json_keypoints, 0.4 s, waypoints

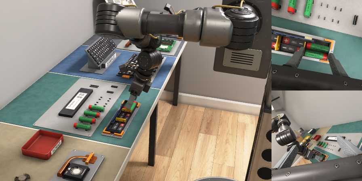R 440 -122 256, 52 85 -7, 77 -51 -39, 110. L 442 132 37, 33 2 -94, 5 -100 0, 68. Camera 25 1271 745, 29 -83 -48, -94 -34 2
{"right": {"points": [377.7, -223.9, 264.2, 390.4, -89.1, 281.0, 490.5, -154.9, 230.5]}, "left": {"points": [402.3, 129.9, 150.1, 444.5, 88.2, 37.0, 440.0, 175.7, 37.0]}}

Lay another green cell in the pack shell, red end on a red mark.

{"right": {"points": [377.6, -224.0, 264.4, 390.3, -89.2, 281.2, 490.4, -155.0, 230.7]}, "left": {"points": [402.3, 130.7, 154.5, 444.2, 84.8, 41.6, 440.9, 178.7, 41.3]}}
